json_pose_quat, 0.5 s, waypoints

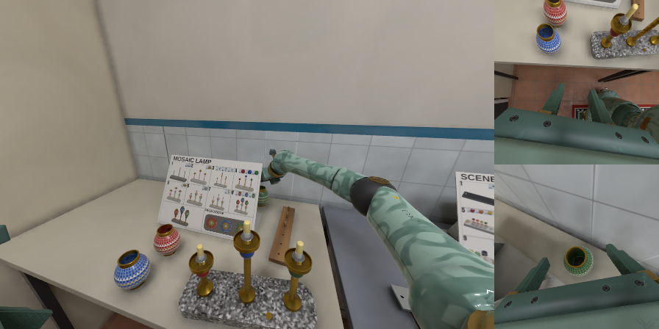R 731 -539 134, 68 -15 -72, -20 -98 1, 107. L 484 97 180, 23 -45 -86, -89 -46 0, 45. Base. Head -36 20. Camera 202 -55 481, 76 -55 -34, -59 -81 0
{"right": {"position": [0.731, -0.539, 0.134], "rotation": [0.044, 0.923, -0.090, 0.372], "gripper": 0.107}, "left": {"position": [0.484, 0.097, 0.180], "rotation": [0.137, 0.825, -0.501, 0.222], "gripper": 0.045}, "base": [0.000, 0.000, 0.000], "head": [-0.628, 0.350]}

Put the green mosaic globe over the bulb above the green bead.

{"right": {"position": [0.742, -0.535, 0.133], "rotation": [0.047, 0.919, -0.093, 0.380]}, "left": {"rotation": [0.137, 0.823, -0.505, 0.222]}, "head": [-0.626, 0.351]}
